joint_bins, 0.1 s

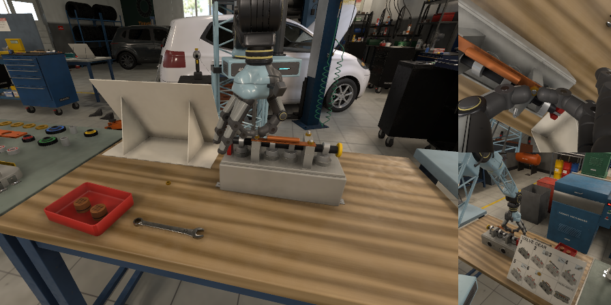R joints 10 38 -4 102 7 41 64, 715 -146 163, 0 3 -100, 14 -99 -3, 7, tips 0 -17 158, 30 101 174, 0 14 159, -30 98 175. Torso joints 578. Base. Camera 1221 -312 394, -87 16 -47, 18 98 0

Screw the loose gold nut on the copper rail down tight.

133 128 135 128 120 128 103 19 128 128 128 128 128 128 128 129 128 128 128 128 128 128 128 128
